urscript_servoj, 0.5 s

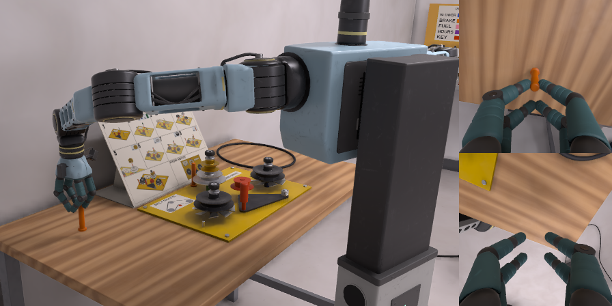R joints 86 84 -96 94 89 -80 58, 423 -482 168, 0 0 -100, 66 -75 0, 28, tips 19 -22 131, 19 22 131, -19 22 131, -19 -21 131. L joints 83 64 -106 71 -85 68 -145, 496 467 98, 1 -1 -100, -87 -48 -1, 9, tips 19 11 131, 19 -14 131, -19 -6 129, -19 6 128. Torso joints 780. Base. Camera -649 851 608, 76 -58 -30, -60 -80 2
servoj([1.4935, 1.4635, -1.6708, 1.6364, 1.5546, -1.3959, 1.0185]) # right
rq_move(192) # right
set_thumb([0.019, -0.022, 0.131]) # right
set_index([0.019, 0.022, 0.131]) # right
set_middle([-0.019, 0.022, 0.131]) # right
set_ring([-0.019, -0.021, 0.131]) # right
servoj([1.4553, 1.1211, -1.8429, 1.2312, -1.4831, 1.1929, -2.5360]) # left
rq_move(235) # left
set_thumb([0.019, 0.011, 0.131]) # left
set_index([0.019, -0.014, 0.131]) # left
set_middle([-0.019, -0.006, 0.129]) # left
set_ring([-0.019, 0.006, 0.128]) # left
set_torso([0.780])
set_base([0.000, 0.000, 0.0000])

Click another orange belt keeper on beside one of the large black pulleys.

servoj([1.4927, 1.4617, -1.6713, 1.6332, 1.5552, -1.3949, 1.0167]) # right
rq_move(191) # right
set_ring([-0.019, -0.023, 0.131]) # right
servoj([1.4553, 1.1194, -1.8431, 1.2333, -1.4849, 1.1932, -2.5324]) # left
rq_move(255) # left
set_thumb([0.019, 0.004, 0.128]) # left
set_index([0.019, -0.001, 0.125]) # left
set_middle([-0.019, 0.000, 0.126]) # left
set_ring([-0.019, 0.001, 0.126]) # left
set_base([-0.019, -0.018, 0.0472])
